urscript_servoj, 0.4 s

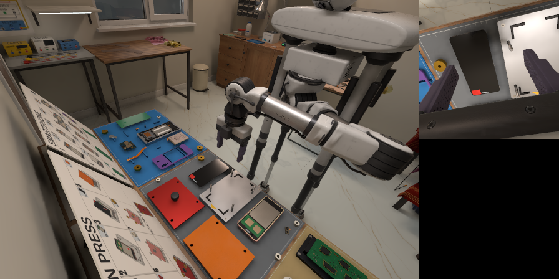R joints -60 96 72 136 73 97 101, 551 -53 111, 0 -1 -100, 0 100 -1, 84. Torso joints 528. Base. Camera 975 260 556, -57 -55 -61, -73 68 7
servoj([-1.0404, 1.6754, 1.2629, 2.3808, 1.2710, 1.6985, 1.7666])
rq_move(60)
set_torso([0.528])
set_base([0.000, 0.000, 0.0000])

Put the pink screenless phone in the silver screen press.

servoj([-1.2783, 1.6619, 1.3427, 2.2939, 1.3503, 1.6796, 2.1039])
set_torso([0.527])
set_base([0.000, 0.000, 0.0001])
